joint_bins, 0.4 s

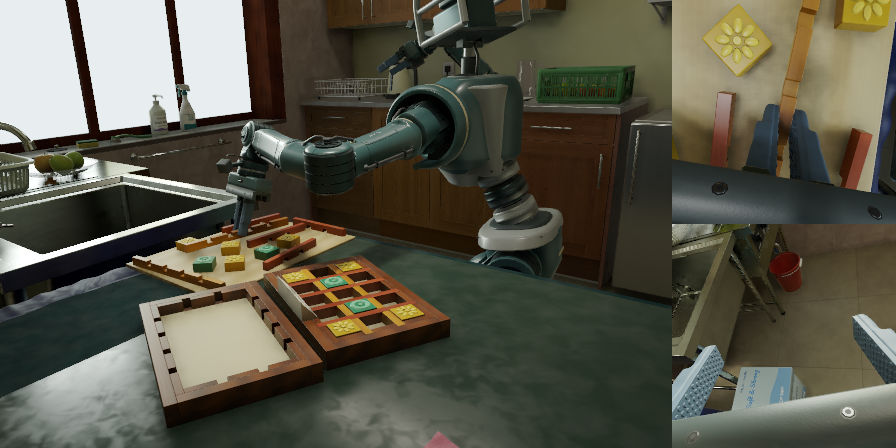R joints 91 84 -38 128 -91 83 43, 402 -317 351, 84 16 -51, 12 -99 -11, 110. L joints 44 82 -42 115 -113 99 101, 390 462 37, 10 31 -95, 95 -30 1, 11. Torso joints 247. Base. Camera -389 1304 391, 51 -81 -30, -85 -52 -4

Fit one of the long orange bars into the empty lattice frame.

128 128 128 128 128 128 128 255 131 161 137 128 154 130 135 0 128 128 128 128
